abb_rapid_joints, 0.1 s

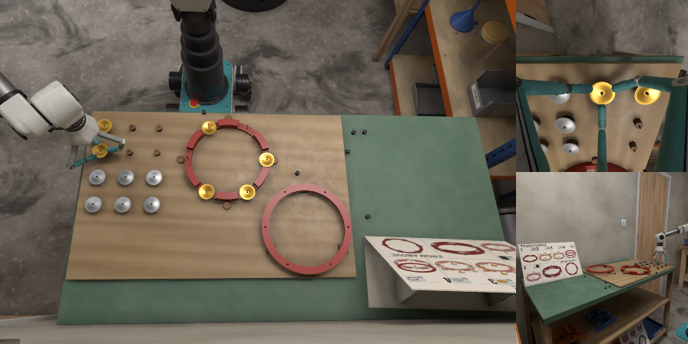R joints 115 58 -122 107 -86 71 75, 493 -254 7, 0 0 -100, -87 49 0, 37, tips 0 -24 167, 22 13 167, -22 13 167. Torso joints 256. Base. Camera 898 151 1020, -33 5 -94, 0 100 6
MoveAbsJ [114.7,58.0,-122.3,107.0,-86.5,70.9,75.3], vmax, fine, tool0;
g_MoveTo 37.2;
Set_thumb [0.0,-24.1,167.0];
Set_index [21.9,12.5,167.3];
Set_middle [-22.2,12.9,167.2];
Set_torso [255.9];
Set_base [0.0,0.0,0.0];

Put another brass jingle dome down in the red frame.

MoveAbsJ [114.6,58.0,-122.3,106.9,-86.5,70.8,75.3], vmax, fine, tool0;
g_MoveTo 21.1;
Set_thumb [0.0,-21.8,165.5];
Set_index [17.2,10.5,165.8];
Set_middle [-18.2,10.0,165.5];
Set_base [-0.1,0.0,0.0];
